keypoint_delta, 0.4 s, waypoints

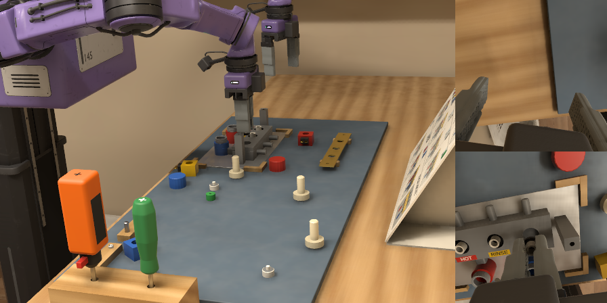R 6 473 1485, 0 100 0, -32 0 -95, 12. L 108 422 1796, 0 100 0, -62 0 -78, 94. Base. Camera 558, -2 34 94, 100 7 0

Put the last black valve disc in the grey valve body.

R500508500496500489504500511 L501500501498498499499501498 B500500499
